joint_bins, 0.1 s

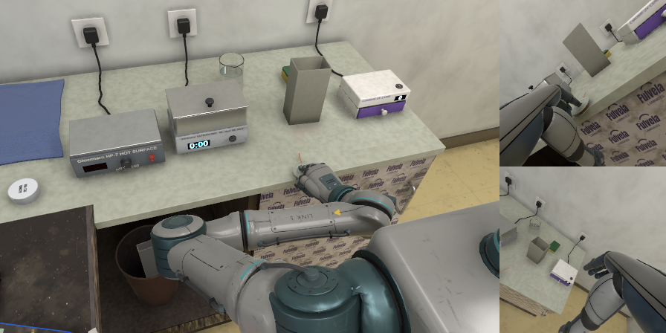R joints 158 49 73 84 -21 -132 85, 439 -234 1223, -9 1 -100, 99 -6 -9, 93, tips 15 -10 122, 21 103 119, 4 105 123, -13 105 119, -28 101 98. L joints 57 32 90 133 -129 -143 150, 434 18 752, 42 8 -91, -89 -16 -43, 55, tips 15 1 123, 15 -102 119, 6 -35 84, -8 -31 76, -18 -32 68. Torso joints 651. Camera -65 348 1439, 64 -22 -73, -28 -96 5

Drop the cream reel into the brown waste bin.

128 128 128 128 128 128 128 255 128 128 128 128 128 128 128 128 128 128 128 128 128 128 128 126 126 123 127 120 123 133 109 128 127 128 128 129 128 128 129 126 128 129 126 129 128 126 128
